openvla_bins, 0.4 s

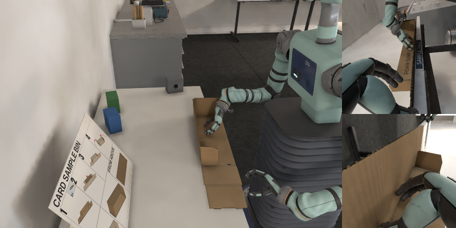R 175 72 1321, -71 61 35, 1 51 -86, 50, tips 13 8 104, 18 71 105, 3 71 105. L 298 268 1019, -86 25 45, 2 89 -46, 48, tips 13 -9 104, 18 -69 105, 3 -70 105. Base. Camera 1511, -1 -85 -53

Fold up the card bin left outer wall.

128 128 128 128 128 128 172 128 128 128 128 128 128 128 128 128 109 158 147 127 130 129 161 128 128 128 128 128 128 128 128 128 128 128 128
